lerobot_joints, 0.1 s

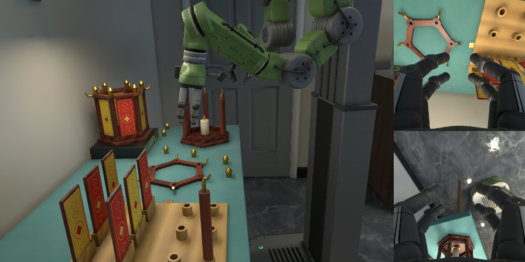R joints 81 -13 71 53 125 142 -111, 152 -616 191, 0 0 -100, -90 43 0, 51, tips 18 -33 147, 18 33 147, -18 32 146, -18 -32 146. L joints 13 -28 66 87 119 154 11, 441 262 235, 18 -2 -98, 5 100 -2, 30, tips 18 23 147, 18 -23 147, -18 -24 147, -18 24 147. Torso joints 817. Base. Camera 422 1071 455, 0 -95 -31, -100 2 -6
{"right_j1.pos": 80.5, "right_j2.pos": -12.9, "right_j3.pos": 70.6, "right_j4.pos": 52.5, "right_j5.pos": 124.5, "right_j6.pos": 142.4, "right_j7.pos": -110.5, "right_grip.pos": 40, "right_thumb_x.pos": 18.3, "right_thumb_y.pos": -33.4, "right_thumb_z.pos": 146.6, "right_index_x.pos": 18.4, "right_index_y.pos": 33.2, "right_index_z.pos": 146.5, "right_middle_x.pos": -18.4, "right_middle_y.pos": 32.5, "right_middle_z.pos": 146.4, "right_ring_x.pos": -18.4, "right_ring_y.pos": -32.4, "right_ring_z.pos": 146.3, "left_j1.pos": 13.0, "left_j2.pos": -28.3, "left_j3.pos": 66.1, "left_j4.pos": 87.2, "left_j5.pos": 118.8, "left_j6.pos": 154.1, "left_j7.pos": 11.0, "left_grip.pos": 24, "left_thumb_x.pos": 18.4, "left_thumb_y.pos": 23.4, "left_thumb_z.pos": 146.7, "left_index_x.pos": 18.4, "left_index_y.pos": -23.0, "left_index_z.pos": 146.9, "left_middle_x.pos": -18.4, "left_middle_y.pos": -23.7, "left_middle_z.pos": 146.6, "left_ring_x.pos": -18.4, "left_ring_y.pos": 23.7, "left_ring_z.pos": 146.6, "t1.pos": 816.9, "forward.pos": 0.0, "left.pos": 0.0, "turn_left.pos": 0.0}

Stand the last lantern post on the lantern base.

{"right_j1.pos": 80.5, "right_j2.pos": -12.9, "right_j3.pos": 70.6, "right_j4.pos": 52.6, "right_j5.pos": 124.5, "right_j6.pos": 142.4, "right_j7.pos": -110.5, "right_grip.pos": 40, "right_thumb_x.pos": 18.3, "right_thumb_y.pos": -33.9, "right_thumb_z.pos": 146.5, "right_index_x.pos": 18.4, "right_index_y.pos": 33.1, "right_index_z.pos": 146.6, "right_middle_x.pos": -18.4, "right_middle_y.pos": 32.4, "right_middle_z.pos": 146.3, "right_ring_x.pos": -18.4, "right_ring_y.pos": -32.8, "right_ring_z.pos": 146.1, "left_j1.pos": 23.2, "left_j2.pos": -25.3, "left_j3.pos": 65.6, "left_j4.pos": 84.1, "left_j5.pos": 120.1, "left_j6.pos": 153.0, "left_j7.pos": 7.3, "left_grip.pos": 24, "left_thumb_x.pos": 18.4, "left_thumb_y.pos": 22.8, "left_thumb_z.pos": 146.7, "left_index_x.pos": 18.4, "left_index_y.pos": -23.1, "left_index_z.pos": 146.8, "left_middle_x.pos": -18.4, "left_middle_y.pos": -24.1, "left_middle_z.pos": 146.5, "left_ring_x.pos": -18.4, "left_ring_y.pos": 23.3, "left_ring_z.pos": 146.5, "t1.pos": 816.9, "forward.pos": 0.0, "left.pos": 0.0, "turn_left.pos": 0.0}
